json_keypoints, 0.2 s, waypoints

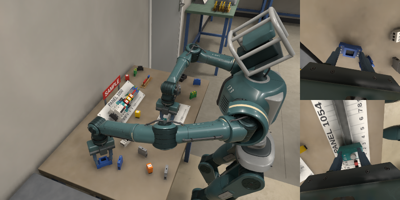R 393 64 68, 0 0 -100, -100 0 0, 44. L 587 392 42, 0 1 -100, -70 -72 0, 58. Base. Camera 137 962 915, 29 -74 -61, -93 -37 1
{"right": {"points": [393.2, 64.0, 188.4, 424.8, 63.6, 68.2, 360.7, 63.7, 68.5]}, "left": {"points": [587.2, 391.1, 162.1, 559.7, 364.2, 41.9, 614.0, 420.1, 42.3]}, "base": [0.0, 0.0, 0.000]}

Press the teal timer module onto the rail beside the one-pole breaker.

{"right": {"points": [393.3, 63.9, 191.4, 419.3, 63.3, 71.3, 366.2, 63.6, 71.5]}, "left": {"points": [588.6, 391.7, 161.6, 560.8, 364.6, 41.5, 615.2, 420.6, 41.7]}, "base": [-0.5, 0.1, 0.000]}
